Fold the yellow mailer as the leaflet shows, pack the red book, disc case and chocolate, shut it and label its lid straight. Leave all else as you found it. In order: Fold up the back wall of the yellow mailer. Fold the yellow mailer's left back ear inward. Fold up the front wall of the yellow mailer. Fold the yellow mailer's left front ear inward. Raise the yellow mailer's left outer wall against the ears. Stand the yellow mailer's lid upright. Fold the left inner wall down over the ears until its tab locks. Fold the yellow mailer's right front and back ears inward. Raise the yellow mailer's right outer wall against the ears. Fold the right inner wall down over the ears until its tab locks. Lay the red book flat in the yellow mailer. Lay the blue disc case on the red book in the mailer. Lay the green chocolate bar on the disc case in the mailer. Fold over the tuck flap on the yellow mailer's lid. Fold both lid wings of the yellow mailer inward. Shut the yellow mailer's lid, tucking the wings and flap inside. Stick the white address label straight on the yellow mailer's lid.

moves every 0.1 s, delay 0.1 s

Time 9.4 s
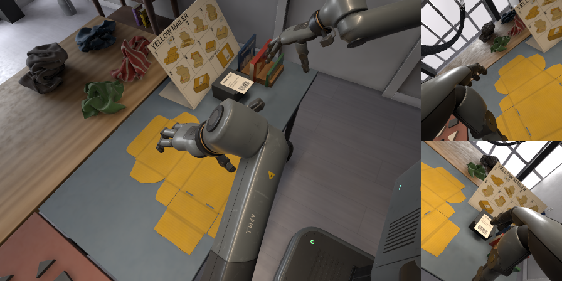C556 R545634405500600499416500553096t517487622i529606623m506607625r482607621e657580381 L481624322500600500584500446096t517537606i532370606m506369608r480370605e488609223

Rt500492497i501509496m500505498r500502499
Rt500484492i502517491m500512493r499509495
Rt500480488i503522484m500520486r498516490
Rt500483487i502517487m500515488r498517488
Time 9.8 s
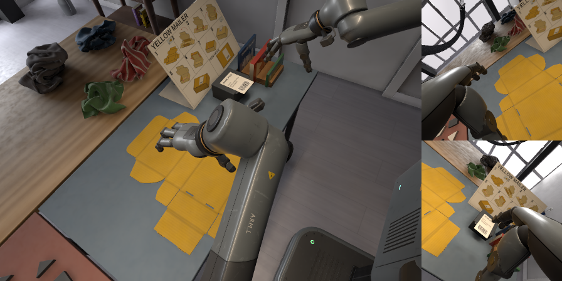C556 R545634405500600499416500553096t517476617i530616619m506615620r481612618e657580381 L481624322500600500584500446096t517537606i532370606m506369607r479369604e488609223

Ri501510490m500510491
Rm500507495r499507494
Rr499506495
Ri500498501m500501500r500502498 Lt500500501i500501501m500501501r500501501
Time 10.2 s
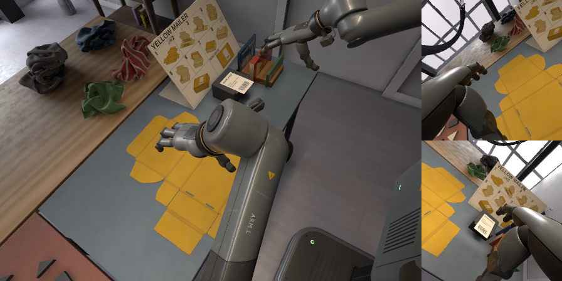C556 R545634405500600499416500554096t517463606i532630607m506630609r480627607e657580381 L481624322500600500584500446096t517537606i532370606m506369607r479369604e488609223

R494507499501499499500t500506504i499491507m500493506r501492506 L493508491501503497500t500494505i499506506m500506506r501506506
R483519498503498496500t500509509i498487511m500487510r501488510 L483520477502509493500t500491508i499511510m500512510r501512510
R475526497505498495500t500512509i499488509m500487509r501488509 L475530469502512491500t500490508i499512510m500513510r501513510
R473528497505497495500t500513508i499487509m500487509r501488508 L472533470501512493500t500489507i498514509m500513509r501514509
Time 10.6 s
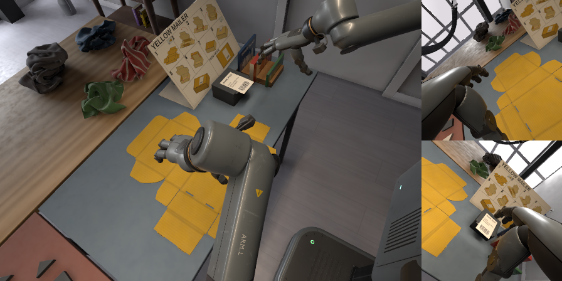C556 R541640405504600502415502552096t517470613i531621615m506622616r481620613e653586386 L477629316507600502579496439096t517530612i531377613m506377615r480377611e490611216

R475529498505497495500t500511505m500488507r501488507 L471534477499511498500t500489506i498514509m500513508r501513508
R476528499505497495500i499492504m500495503r501495503 L472535485496509503500t500492504i499506504m500506504r501505503
R477528498505497495500t500504502i499494503m500495503r500495502 L472537491493507507500i499505503m500506503r501505503
R476528498505497495500t500504502r500498501 L471539494491505511500t500498501i500503502
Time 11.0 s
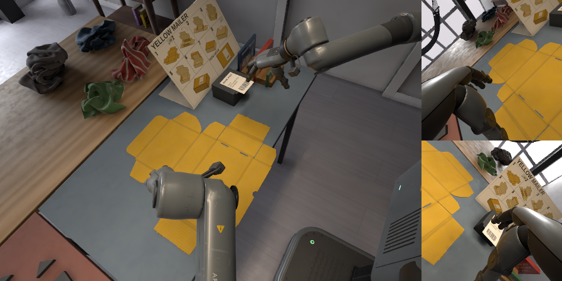C556 R530652404512599510413505548096t517482620i529609622m506610623r482609620e639605397 L464645306508600497569492428096t517519619i529390622m506389623r482390619e495616203

R475529498505497495500t500504502 L472541495490502512500t500498500m500503501r500503502
R474530497505497494500 L474541494489499511500t500497501
R474530497505497494500m500499500e465521501 L476541493488495509500t500496501i500501500r500501500
R473531497506497495500e466517499 L478543492488493508500t500494502i500502500m500502500
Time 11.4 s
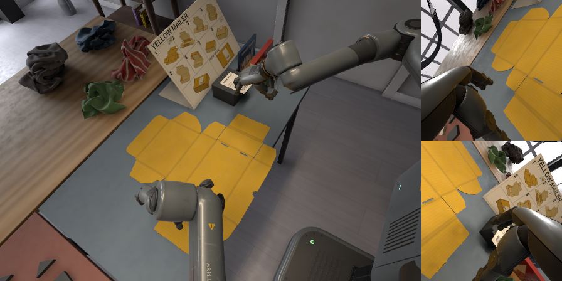C556 R519665402520596518411510545096t517486621i529607623m506608625r482607621e624618400 L451662303492598481569491428096t517516620i529395624m506392624r482393621e494622206

R480523498504498496500t500501500e475513498 L485532494491494506500t500499501i500498499m500501500
R491510499e488508498 L494513497496497503500t500499500i500498499
R500501499 L500501499t500501500i501494498m500499500
hold
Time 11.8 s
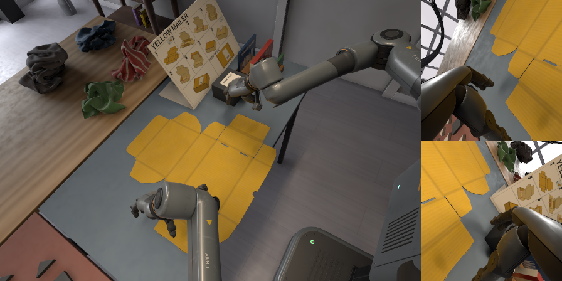C556 R512673402524594523411512543096t517487622i529607623m506607625r482607621e612624399 L445673300488594469575488434096t517512622i528399625m506394624r482393621e493627211

hold
hold
hold
R499500501 L499500500
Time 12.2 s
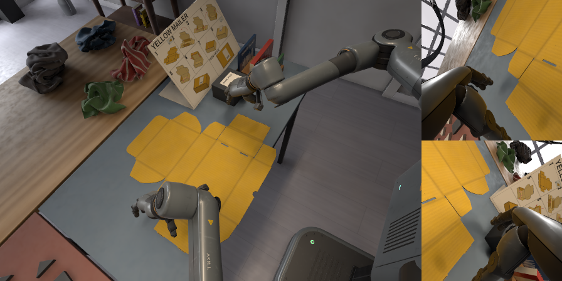C556 R513673402524594523411512543096t517487622i529607623m506607625r482607621e613624399 L445673301488594470575489434096t517513622i529395624m506393624r482393621e493627211

R500500501
hold
hold
hold
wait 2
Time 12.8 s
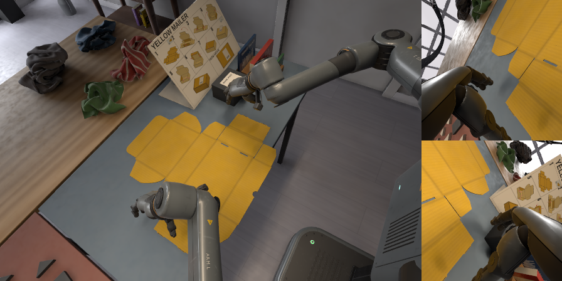C556 R512673402524594523411512543096t517487622i529607623m506607625r482607621e613624399 L445673301488594470575489434096t517513622i529395624m506393624r482393621e493627211

L500500501e502509501
Le505525505
Le508534507
Le511537509
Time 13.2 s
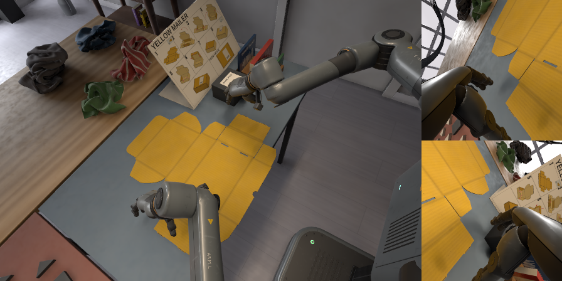C556 R512673402524594523411512543096t517487622i529607623m506607625r482607621e613624399 L445673301488595470574489434096t517513622i529395624m506393624r482393621e494632212

Le513537513
Le514536515
L501499500e515534518
Le517533521
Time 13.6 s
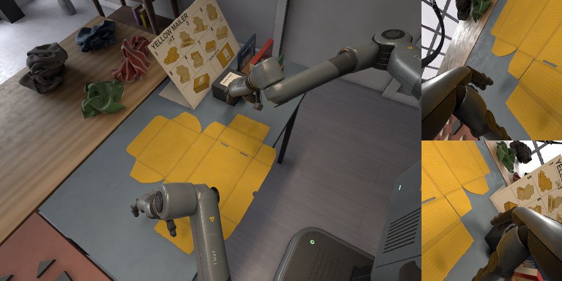C556 R512673402524594523411512543096t517487622i529607623m506607625r482607621e613624399 L445673301488595470574489434096t517513622i529395624m506393624r482393621e500648217

L500500500e518530523
Le513520517
hold
hold
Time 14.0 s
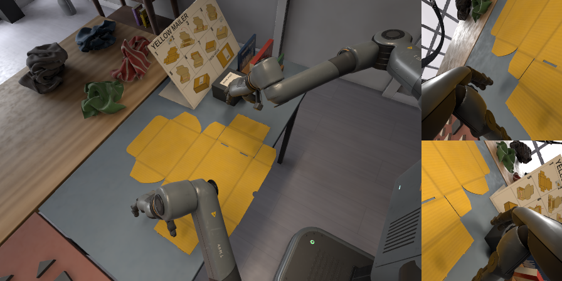C556 R512673402524594523411512543096t517487622i529607623m506607625r482607621e613624399 L445673301488595470574489434096t517513622i529395624m506393624r482393621e506660225

hold
hold
hold
Re500515497
R500500500501500500500e499531493
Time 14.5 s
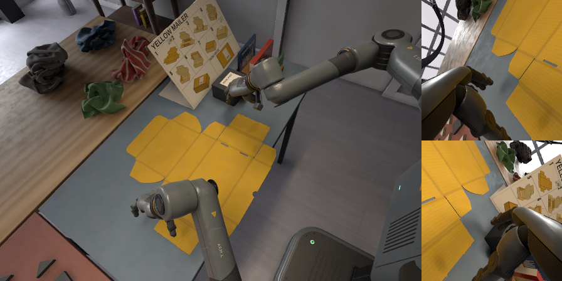C556 R512673402524594523411512543096t517487622i529607623m506607625r482607621e613624399 L445673301488595470574489434096t517513622i529395624m506393624r482393621e506660226

R500500500e497538489
Re495539486
Re494539483
R500500500e492538480
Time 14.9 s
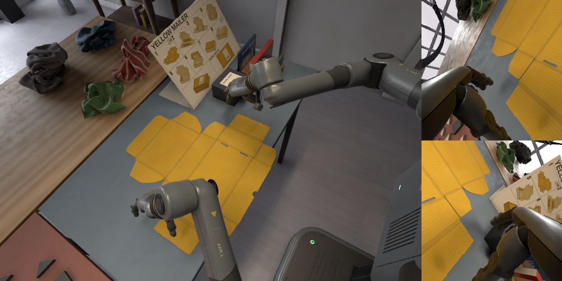C556 R512673402523594523411512543096t517487622i529606623m506607625r482607621e612639395 L445673301488595470574489434096t517513622i529395624m506393624r482393621e506660226

Re489537477
Re487535475
R500500500e486532473
Re484529470
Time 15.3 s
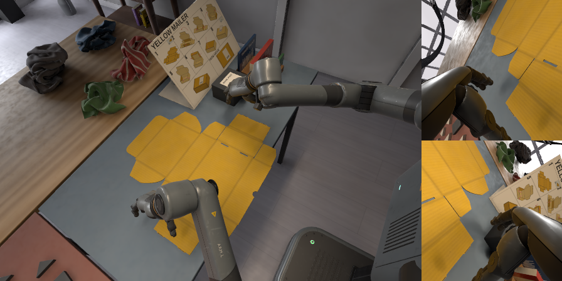C556 R512673402523594523411512543096t517487622i529606623m506607625r482607621e607656385 L445673301488595470574489434096t517513622i529395624m506393624r482393621e507660226

Re482527468
R500500500e486519475
R500500500e494508489
hold
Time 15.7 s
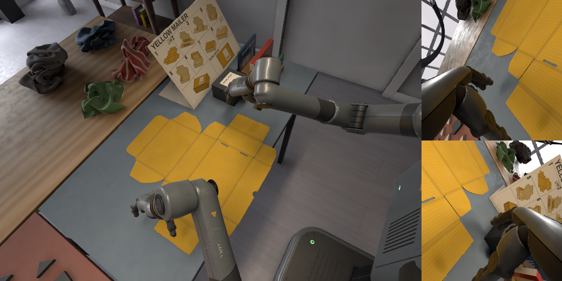C556 R512673402523594523411512543096t517487622i529606623m506607625r482607621e601667372 L445673301488595470574489434096t517513622i529395624m506393624r482393621e506660226

hold
hold
hold
hold
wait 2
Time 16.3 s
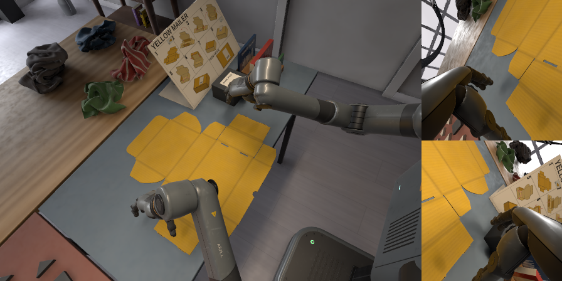C556 R512673402524594523411512543096t517487622i529606623m506607625r482607621e600667371 L445673301488595470574489434096t517513622i529395624m506393624r482393621e506660226

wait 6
R495519498 L497518499499500500500
R492537496 L494535499
R494538496 L495536499
R498531497 L498529499500500501500
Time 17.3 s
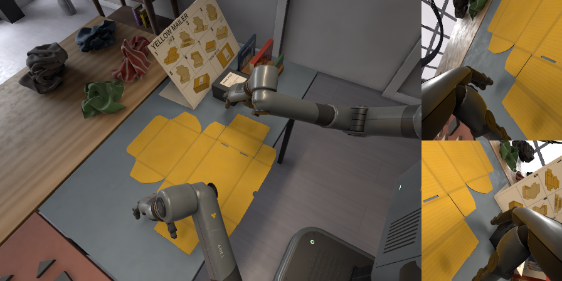C556 R511681401524594523411512543096t517487622i529606623m506607625r482607621e601669370 L444681301488594469574488434096t517513622i529395624m506393624r482393621e508662225

R500526499 L501526498
R502524499 L502523498
R501514499 L501515499
hold
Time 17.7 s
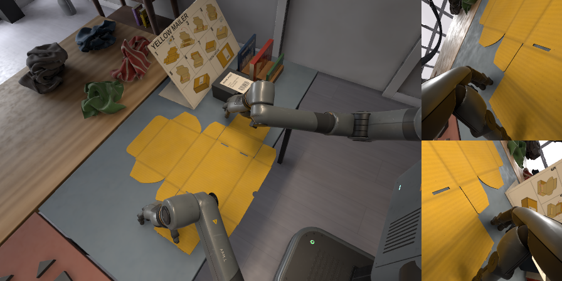C556 R510693400524594523411512543096t517487622i529607623m506607625r482607621e605672367 L443692300487594469575489434096t517513622i529395624m506393624r482393621e511665223

Ri500498501
hold
Ri500498501
Ri500498501
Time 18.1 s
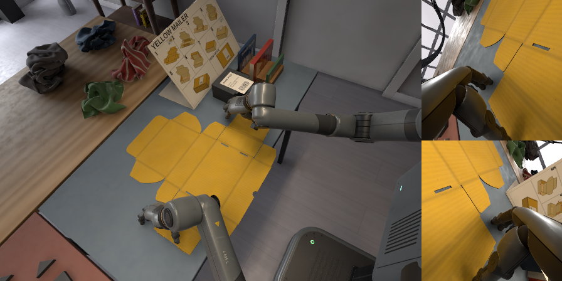C556 R511694400522594524411510543096t517487622i529607623m506607625r482607621e605672367 L443692300485594471575491434096t517513622i529395624m506393624r482393621e512665222

hold
Li500498499
Ri500497501
hold
hold
Li500497499
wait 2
R507502495 L508505495i500497499
R515501490i500496501 L516503490
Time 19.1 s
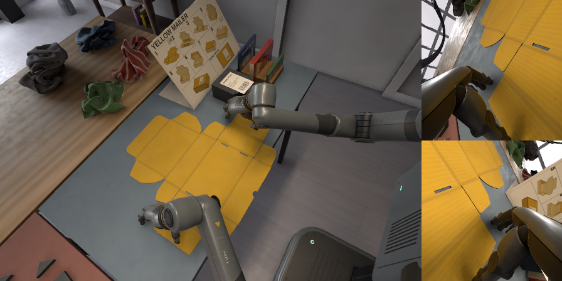C556 R511694400522595524410510543096t517487622i529607623m506607625r482607621e605672367 L444692300485594471575491434096t517513622i529393623m506393624r482393621e512665222

R520501487 L522501485
R523501485499499499500 L525501482i500504501
R524501484i500495502 L526501481i499505502
R522501484 L525501482i499506502
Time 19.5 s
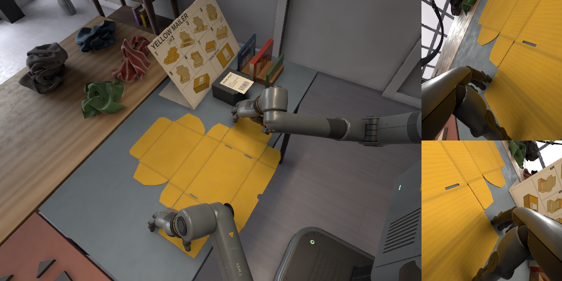C556 R519693394522595524410510543096t517487622i529606623m506607625r482607621e613675364 L453692294486594470575490434096t517513622i530389621m506393624r482393621e517668216

R520502486500499498500 L522502483i499507502
R517501488i500497501 L519502486i499507503
R511501493 L512502491i499507503
Li499507503
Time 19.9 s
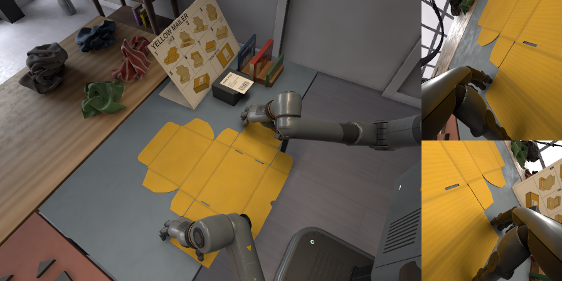C556 R527693389522595524410510542096t517487622i529605624m506607625r482607621e621678361 L462692287486594470575490434096t517513622i529391622m506393624r482393621e523670208

Ri500498500
R500502500 Li499506502
hold
Ri500497501
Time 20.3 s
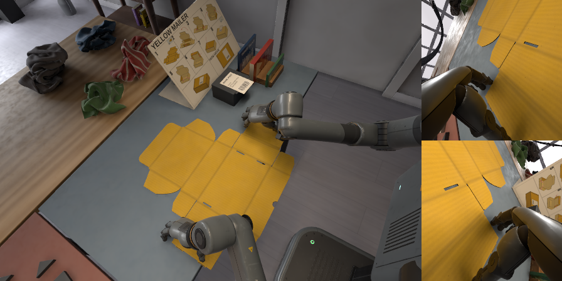C556 R528693389522595524410510542096t517487622i529605623m506607625r482607621e622678361 L462692287486594470575490434096t517513622i529394623m506393624r482393621e523670207

Ri499495502
Ri499493502
hold
Ri499493502
Ri499493502
Ri499492502 Li500504501
Ri499492502
Ri499492502
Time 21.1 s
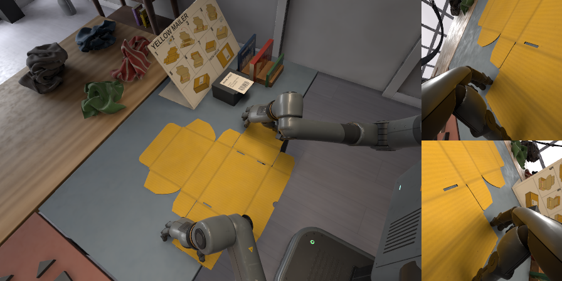C556 R527693389522595524410510542096t517487622i529602624m506607625r482607621e622678361 L462692287486594470575490434096t517513622i529394624m506393624r482393621e523670207

Ri499492502
hold
Ri499492502
R501503500499500498500
R501501500i499493501 L500501499e498496500
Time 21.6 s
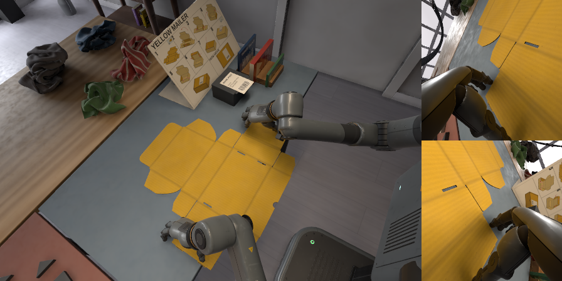C556 R527693389521595524410510542096t517487622i528599625m506607625r482607621e622678361 L462692287486594470575490434096t517513622i529394623m506393624r482393621e523670207

R501494500i499494501e500490502 L500494499e498489500
R501485500i500497500e500482502 L500485499e499482501
R500478500i501507499e499478501 L500478500i500499500e499479501
R500478500i501511498e499479500 L501478500i500497499e499478501
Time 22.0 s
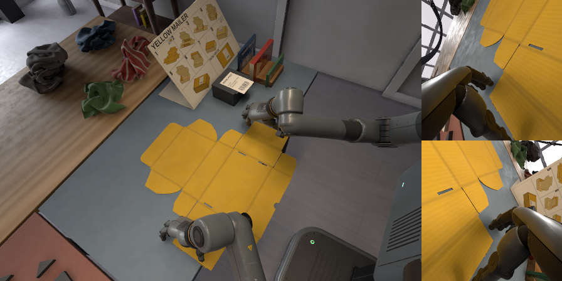C556 R528688389523594524410511542096t517487622i528594626m506607625r482607621e622674362 L462687287487594469575489434096t517513622i529398624m506393624r482393621e523665207

R500483500i501510498e500481499 L500483500i500497499e500481500
R500491500i501505498e501489500 L500491500i500498499e501489500
Ri500503499
hold
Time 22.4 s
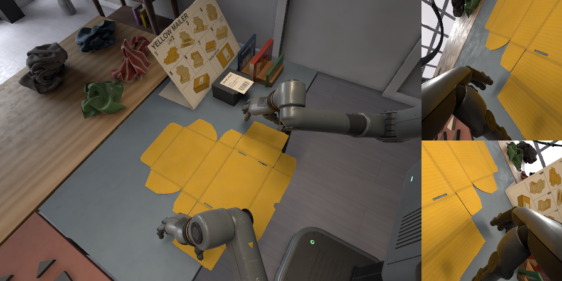C556 R528683388523594524410512542096t517487622i529605624m506607625r482607621e622666361 L462681287487594469575488434096t517513622i529395623m506393624r482393621e523658207

hold
hold
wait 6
R499498495499498501500t500502501i500498501m500498500r500498500 L492497505502494497500
R498498489498497501500t500497498i500503498m500503498r500503498 L485494510505489493500
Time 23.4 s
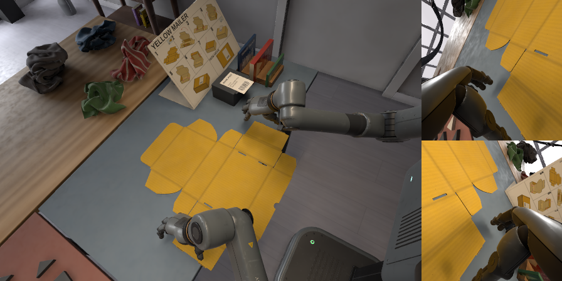C556 R528682389523594524410512542096t517487622i529606623m506607625r482607621e622666362 L462681287487594469575488434096t517513622i529394623m506393624r482393621e523658207

R498500486497497501500t500490495i501509495m500509495r499509495 L485494510506486491500
R498501485497496502500t500486494i501511494m500512493r499512493 L488496508506485491500
R498501485497496502500i501511493m500510493r499509494 L490496507506485492500
R499501485498496502500m500506496r499506496 L491497506507486492500
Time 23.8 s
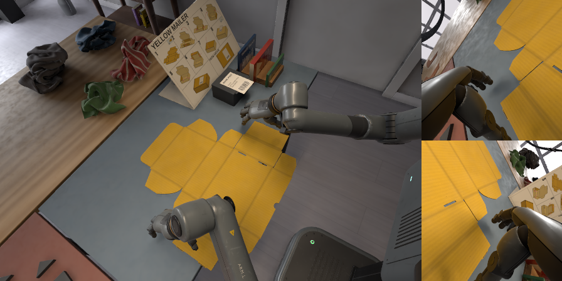C556 R527682383520596521407511536096t517479618i530613620m506614620r481614617e622667360 L457679291505597476585483449096t517513622i529394623m506393624r482393621e519659217

R499502485498496502500t500498499 L491497506507485491500
R498502485497496501500 L490497506506485491500
R498502486497496501500 L490498506506485492500
R498502486497496502500 L491498506506485492500
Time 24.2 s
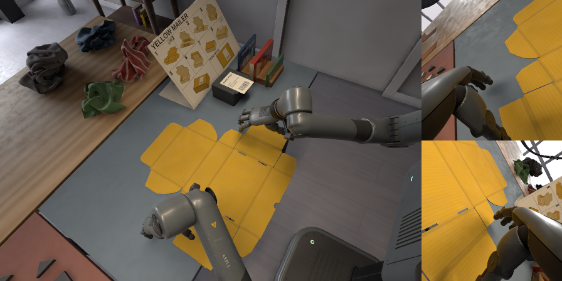C556 R526683376516597519405510530096t517474616i531619615m506620616r481620613e624668358 L453678294522597489591476467096t517513622i529394623m506393624r482393621e517659225

R498502485497496502500 L491497506506486492500
R498502485497496502500 L491497505506486491500
R498502485497496502500 L491498506507485491500
R498502485497496502500 L491498506507485492500
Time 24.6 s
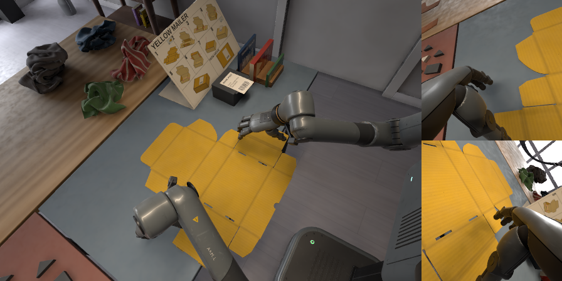C556 R525684369512598515403508524096t517474616i531619615m506620616r481620613e625669356 L450677298536593505593465485096t517513622i529394623m506393624r482393621e515658233

R499502486498496501500 L492498505506485492500
R499501486498496501500 L492498505506485491500
R498501485497496502500 L491498506506485491500
R497502485497496502500 L491498506506485492500
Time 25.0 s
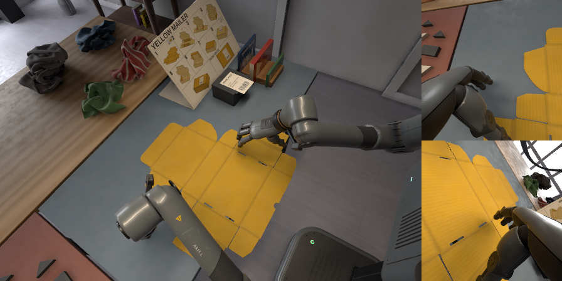C556 R524685363509599512402507518096t517474616i531619615m506620616r481620613e626669354 L446676301545586524588453502096t517513622i529394623m506393624r482393621e514657239

R498502485497496502500 L492499505506486492500
R498502485497496502500 L492498505506486491500
R498502485497496502500 L492498506506485491500
R498502486497496501500 L492498506506485492500
